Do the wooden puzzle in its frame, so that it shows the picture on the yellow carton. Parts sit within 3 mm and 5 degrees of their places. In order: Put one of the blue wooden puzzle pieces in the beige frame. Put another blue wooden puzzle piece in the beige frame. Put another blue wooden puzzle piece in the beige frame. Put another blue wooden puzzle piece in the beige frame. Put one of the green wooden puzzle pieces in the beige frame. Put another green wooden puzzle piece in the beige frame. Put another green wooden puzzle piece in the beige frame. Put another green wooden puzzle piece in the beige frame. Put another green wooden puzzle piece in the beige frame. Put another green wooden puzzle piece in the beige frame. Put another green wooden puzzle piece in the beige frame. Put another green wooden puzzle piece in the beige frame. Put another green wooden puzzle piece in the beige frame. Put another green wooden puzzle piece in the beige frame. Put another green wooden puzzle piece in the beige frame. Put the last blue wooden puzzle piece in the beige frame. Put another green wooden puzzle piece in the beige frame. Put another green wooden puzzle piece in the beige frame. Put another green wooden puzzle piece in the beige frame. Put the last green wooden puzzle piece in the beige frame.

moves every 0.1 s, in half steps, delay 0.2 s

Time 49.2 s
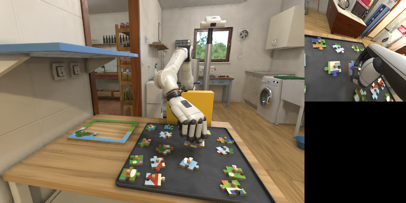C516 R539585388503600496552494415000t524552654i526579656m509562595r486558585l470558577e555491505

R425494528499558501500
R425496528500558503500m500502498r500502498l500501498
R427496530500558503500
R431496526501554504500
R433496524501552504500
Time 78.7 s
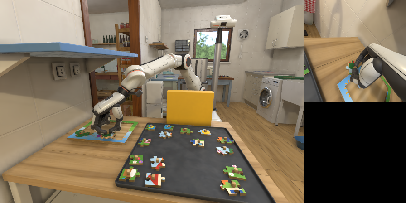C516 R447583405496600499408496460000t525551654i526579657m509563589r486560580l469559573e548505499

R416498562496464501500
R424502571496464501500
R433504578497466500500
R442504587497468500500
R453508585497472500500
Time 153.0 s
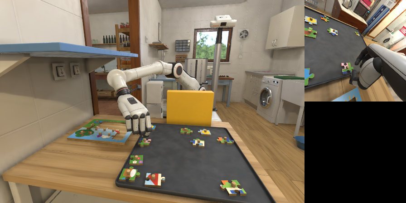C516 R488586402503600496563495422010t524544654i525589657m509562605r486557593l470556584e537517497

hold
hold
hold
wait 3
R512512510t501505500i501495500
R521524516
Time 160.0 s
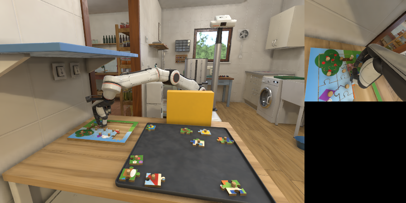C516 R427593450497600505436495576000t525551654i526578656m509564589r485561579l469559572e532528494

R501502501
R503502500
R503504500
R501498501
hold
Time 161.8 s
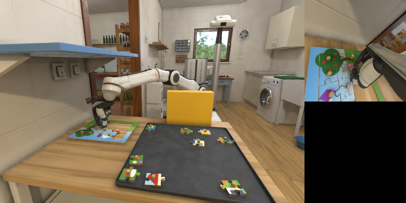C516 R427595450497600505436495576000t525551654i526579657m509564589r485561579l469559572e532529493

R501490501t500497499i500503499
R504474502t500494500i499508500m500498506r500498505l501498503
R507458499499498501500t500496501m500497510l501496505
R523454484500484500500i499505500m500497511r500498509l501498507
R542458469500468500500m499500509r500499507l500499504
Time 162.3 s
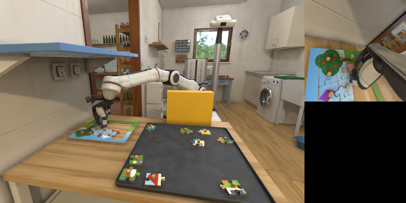C516 R427592450497600504436495576006t525546653i526584656m509564591r485560581l469559573e532528494

R558462457501458501500m499501506r500500505l501500503
R573470449500448503500r500500503l501500502
R580478445499442501500m500500502r500500503l501500502
R581480446499442499500l500500503
R583482448499440499500r500499502
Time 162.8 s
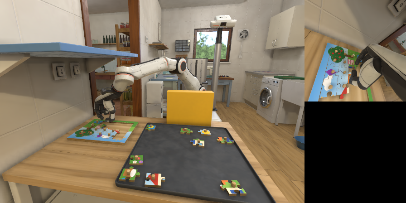C516 R439582441496600504415494552010t525544654i525589656m509562604r486558591l470556581e545508499

R582484451497440500500l501500502
R584484452497440500500
R584484455499442499500
R581488458499442499500
R584490461499440499500
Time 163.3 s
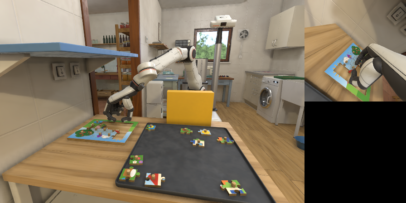C516 R461578426494600501400494499010t525544654i525589656m509561605r486557594l470556584e562491509

R583490463496442498500
R583490463496442498500
R583492466497440497500
R579494470497444497500
R575496474497448497500
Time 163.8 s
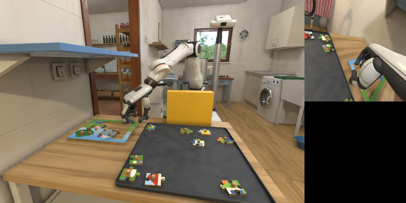C516 R484576415494600498416494446010t525544654i525589656m509561605r486557594l470556584e572484519

R575498474499450496500
R576498476499448496500
R579500479497446497500
R581500479497446497500
R584500479499444496500
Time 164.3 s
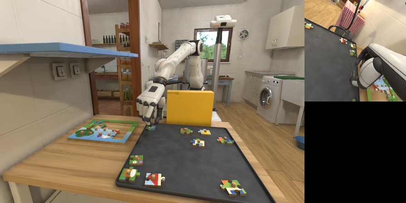C516 R505575408496600496452495412010t525544654i525589656m509561605r486557594l470556584e576481523

R586502480499442496500
R590504482499440496500
R591504484499440496500
R591506486499440496500
R591510489500440497500
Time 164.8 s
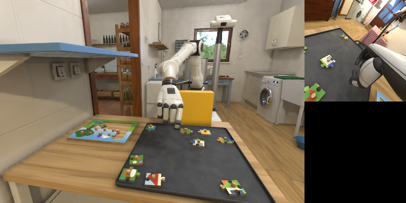C516 R528576403499600495504495400010t525544654i525589656m509561605r486557594l470556584e576482522

R592510491500440497500
R594512492502442496500
R596512495500440494500
R596514498502440496500
R596516501502440496500
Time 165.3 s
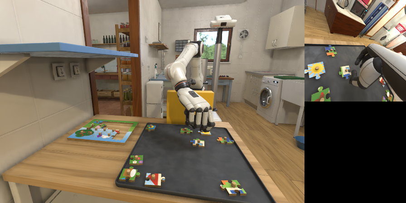C516 R554579400501600496557496418010t525544654i525589656m509561605r486557594l470556584e576484515

R598518502502440496500
R588518503500446497500
R572516504500458497500
R549520503502470496500
R524526502503484497500
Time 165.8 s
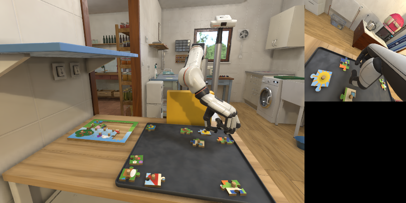C516 R579584401504600498591496459010t525544654i525589656m509561605r486557594l470556584e577489504

R507520502
R501508501
hold
hold
hold
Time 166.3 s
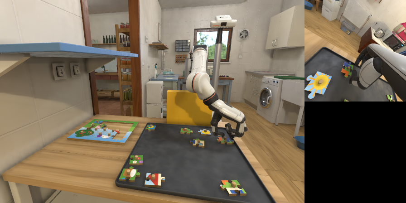C516 R586589401505600499596495473010t525544654i525589656m509561605r486557594l470556584e578492499

hold
hold
R497500503
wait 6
R504512516t500505500i500495500
R508524526497500500500
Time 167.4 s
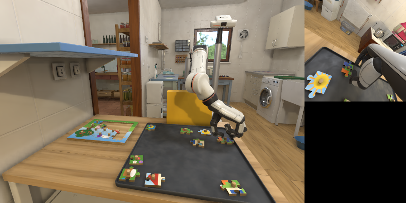C516 R586589401505600499596495473010t525544654i525589656m509561605r486557594l470556584e578492499

R506524524i500495500
R504516519t500502500i501495500
R502508511t500502500i501495500
Rt500503500i501495500
Rt499498500i500495500
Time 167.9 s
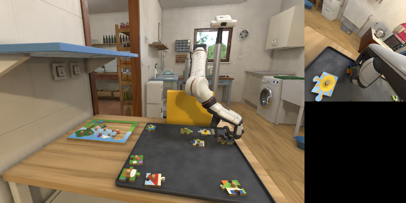C516 R587594406505600498596494473002t525549655i525584657m509561605r486557594l470556584e579490502

Rt500498500i500495500
Rt500502499i500498499
Rt501507497i501497497m500500496r500500496l500500497
R500496503t501510496i501495496m500500495l501500496
R500476503t501508497r500500496
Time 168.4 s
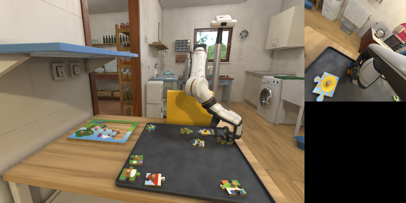C516 R587594406505600498596495473000t524548655i526578657m509561605r486557594l470556584e579490502

R494452503500504500500i501494497m500500495r500500496l501501496
R468434510500520500500r500500496
R438432522500538500500m500500496r500501496l500501497
R417436528500550500500m500500496r500501496l500501497
R410448529500556500500
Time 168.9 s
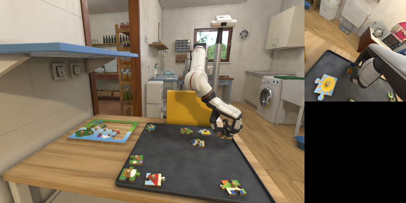C516 R585586407505600498594495467000t525551654i526578656m509562597r486557587l470557578e579487507

R408456528500558500500m500500496r500501496l500501497
R408460531501558501500
R408464531501558501500m500501497r499501497l500501498
R408468531500558503500
R407472529500558503500m500502498r499502499l500501499
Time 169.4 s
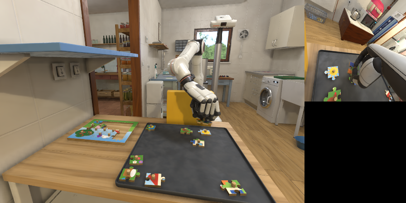C516 R560572414504600496565494424000t525551654i526578656m509562592r486558581l469558574e580480525

R408474528500558503500
R408480528500558503500
R408484528500556503500r500502499
R407488529503558503500
R408490528503558503500
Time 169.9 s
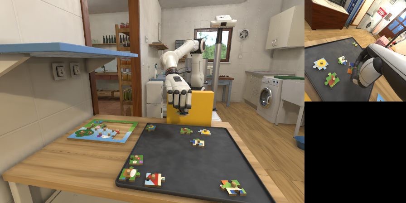C516 R535565421502600494515494401000t525551654i526578656m509564589r485560580l469560572e585477536

R406496528501560504500
R406500528501558504500
R408504528501558504500
R408508528501558504500
R410512526501556504500
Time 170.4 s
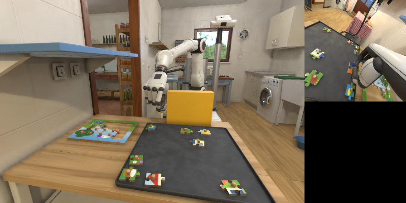C516 R509563428500600495461495408000t525551654i526578656m509564589r486561579l469560572e585477539

R411514525501556504500
R407518526501558504500
R406522525501558504500
R407528526504558504500
R407532526504558504500
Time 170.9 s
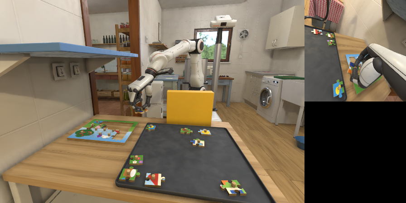C516 R484566436498600496419496442000t525551654i526578656m509564589r486561579l469560572e580478533

R404536526503560503500
R407538526503558503500
R407544526504558504500
R410546526504558504500
R424546521503548503500
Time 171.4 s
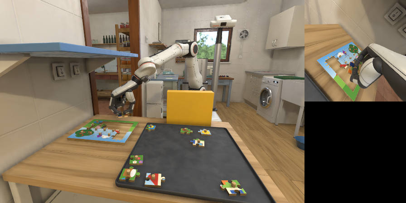C516 R458575443497600499400497494000t525551654i526578656m509564589r486561579l469560572e565485520

R443542515503536503500
R467538509503522503500
R487534504
R499526501500502503500
R501518501
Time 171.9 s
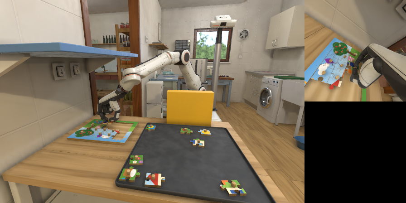C516 R439587448496600502405496532000t525551654i526578656m509564589r486561579l469560572e550498508

R503508500
hold
hold
hold
hold
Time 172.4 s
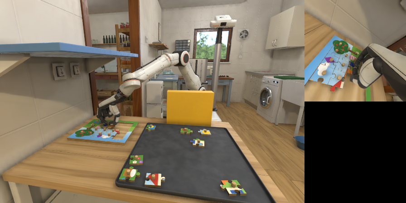C516 R439591448495600502406495533000t525551654i526578656m509564589r486561579l469560572e549499507

R504498502
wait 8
R500500503
R500504503
R501506501
R503506500
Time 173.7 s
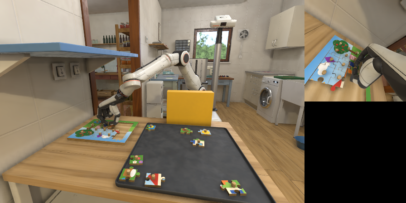C516 R439592448495600502406495533000t525551654i526578656m509564589r486561579l469560572e549499507

R501506501
R501506501
R503504503
R503502503
R501500501
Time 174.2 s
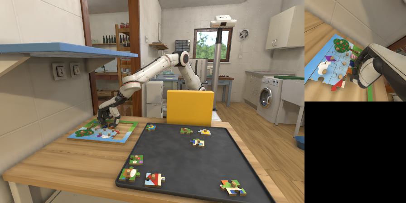C516 R439594448495600502406495533000t525551654i526578656m509564589r486561579l469560572e548500507

R501502501
R501504501
R501498501
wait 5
R503498500
hold
R503498500500502500500
hold
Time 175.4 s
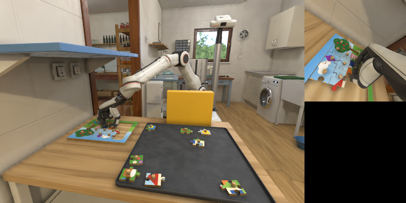C516 R439595448495600502406495533000t525551654i526578656m509564589r486561579l469560572e548500507

hold
Rt501505498i501496498
R501496501t500502499i500498499
R501494501t500499500i500501500
Rt500499500i500501500
R501494501t500498500i500502500
R501490501t500498500i500502500
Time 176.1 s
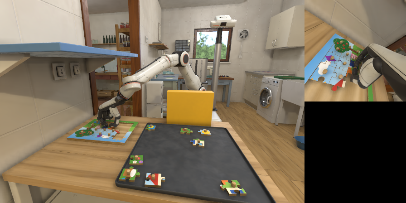C516 R439595448495600502406495534000t524550654i526579656m509564589r486561579l469560572e548500506

R501476501t500494500i499507500m500499503r500499502l500499502
R507462502500502500500i499507500m500499508l500500504
R531454498500520500500t500497500i499506500m500497510r500497508l501498505
R560458497500538500500m500499510r500498505l502497508
R574470494500548500500m500500508r500496506l501498505
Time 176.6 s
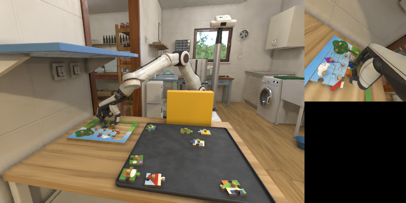C516 R439590448495600502406495535009t524545654i525586656m509563593r486560581l468559574e549499507

R579482494501554499500r500497505
R579494494503556497500l500500502
R582498495503556497500m500500501r500500503l501499503
R581498496503554497500r500501502l501499503
R579498494500554497500r500501502
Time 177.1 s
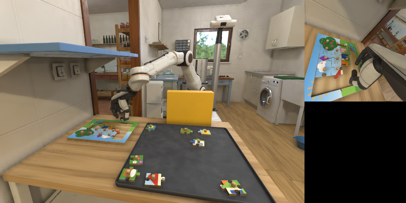C516 R458583446495600503431495572010t524544654i525589656m509562604r486555591l469557581e554499501

R582502495500556497500r500501502
R579504497502556496500r500501501
R581506496502556496500
R578506496502554496500
R581508496502556496500
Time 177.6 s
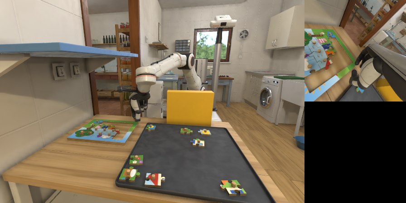C516 R480583445497600504476495597010t524544654i525589656m509562605r486556594l470556584e555504494

R579510497500554497500
R567512498500546497500
R554514499500536494500
R533522500500522494500
R514526503500510497500
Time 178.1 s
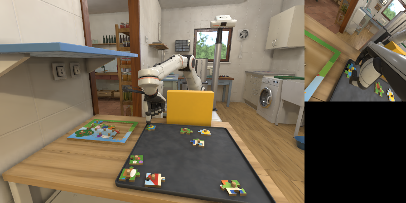C516 R500584444499600505524495597010t524544654i525589656m509562605r486557594l470556584e555506492

R504516504
hold
hold
R501500501
hold
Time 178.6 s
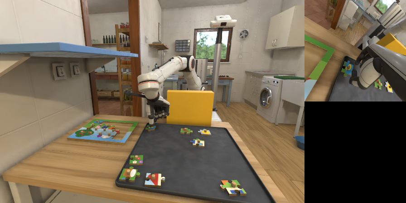C516 R504589444502600505534495594010t524544654i525589656m509562605r486557594l470556584e555507491

hold
hold
hold
R490512507t500505500i500495500
R478526512
R478528512i500495500
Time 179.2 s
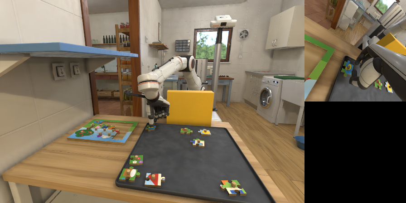C516 R504589444502600505534495594010t524544654i525589656m509562605r486557594l470556584e555507491

R486516508t500502500i501495500
R491506505t500502500i501495500
R497500503t500502500i501495500
Rt500503500i500495500
Rt500500499i500499499
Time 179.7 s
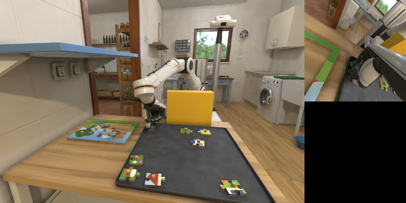C516 R500595446502600505534495594000t524550654i526581657m509562605r486557594l470556584e552509491

Rt500503498i500497497m500500498r500501498l500500498
Rt501506497i501495496m500500495r500500496l501500496
R501496501i501494497r500500496l501501496
R501478501t501507498i501494498m500500495r500500496l501501496
R496456504500498500500t501506498m500500496r500500496l501501496
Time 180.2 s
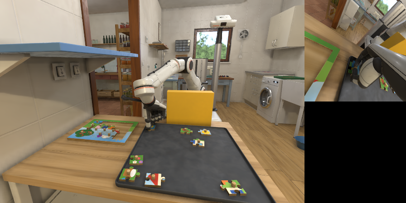C516 R500595446502600505534495594000t524551653i526579656m509562601r486557591l470556582e552509491

R470450509500480500500i501493497m500500496r500501496
R441460516500462500500t501506498m500500496r500501496l500501497
R424472521500450500500m500500496r500501496l500501497
R418484524500446503500m500500496r499501496l500501497
R416490524500444503500m500501496r499501497l500501497
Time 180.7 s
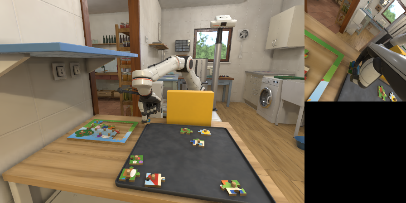C516 R491585448502600505515495599000t524551654i526579656m510562595r486558584l470558576e552508492

R414492522500446503500
R414494522500446503500t501507497m500502498r500502498l500501499
R417496522501444504500
R416498524498444504500
R417498522498444504500
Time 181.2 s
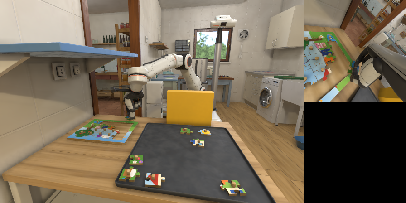C516 R467583453500600505464495593000t524551654i526579656m510564590r486559580l469559573e551504498

R416500524498444504500
R416502524498444504500
R416504524498446504500
R418506524496446504500
R431510520496454504500
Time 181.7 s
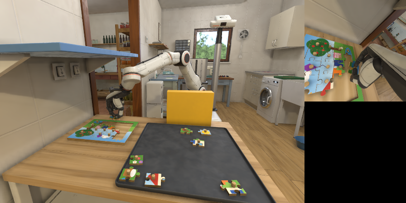C516 R444584459498600505422495563000t524551654i526579656m510564589r486560580l469559573e550499507

R449512515497466506500
R471518507498480504500
R490524504497492503500
R499522501
R500514500
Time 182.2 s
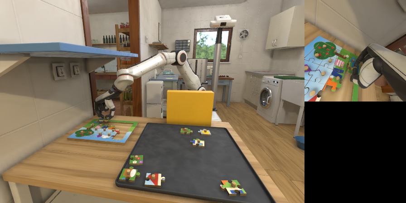C516 R429588462496600503406496534000t524551654i526579656m510564589r486560580l469559573e546498513

R501506501
hold
hold
hold
hold
hold
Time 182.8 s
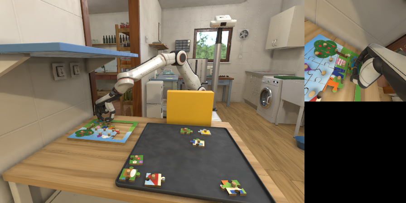C516 R429592462495600502406495534000t524551654i526579656m510564589r486560580l469559573e545498513

hold
R503498500
R503498500500504500500
R503502500500506500500
R501504501
R501506501
R501506501
R503508500
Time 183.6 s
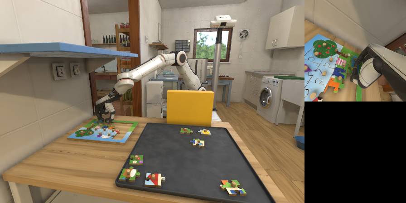C516 R429593462495600502407495537000t524551654i526579656m510564589r486560580l469559573e545499512

R501506501
R501504501
R501502501
R503502500
R503504500
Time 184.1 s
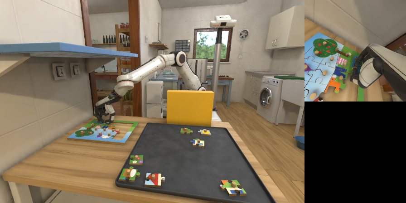C516 R429595462496600502407495537000t524551654i526579656m510564589r486560580l469559573e544499512

R501498501
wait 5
R503498500500498500500
R503498500501496501500
hold
hold
R501496501t501505498i501495498r500501499
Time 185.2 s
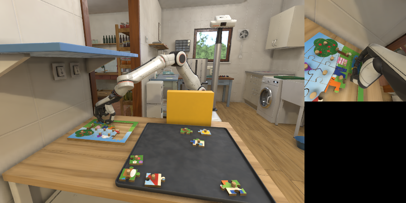C516 R429595462495600502407495536000t524551654i526579656m510564589r486560580l469559573e545499512

Rt500502499i500498499
R501496501t500499500i500501500r500499500
R501494501t500499500i500501500r500499500
Rt500498500i500502500
R501490501t500498500i500502500
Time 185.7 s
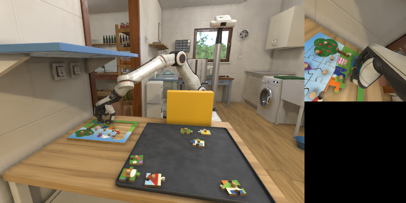C516 R429595462495600502407494535000t524550654i526579657m510564589r486560580l469559573e545499512

R503476500t500494500i499507499m500499502r500500502l500499502
R507458496499498499500i499507499m500499508r500499502l500500504
R531454474499492499500t500497500i499506500m500497511r500498508l501497507
R557460450500488500500m499498510r500498506l500499504
R575474433501484501500m499500507l501498506
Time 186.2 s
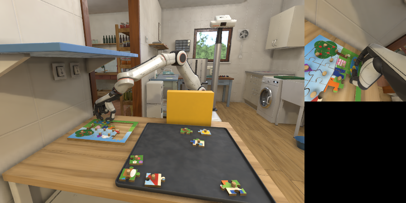C516 R429590462495600502406495535009t524545654i525587656m510563592r486559582l469559575e546498513

R579486426500482500500t501500501m500500503r499500503l501498504
R581494425499480499500m500501503l501498504
R581496425499480499500r500500503l501500502
R582494427499482499500r500500503l501500502
R582496424499482499500r500500503
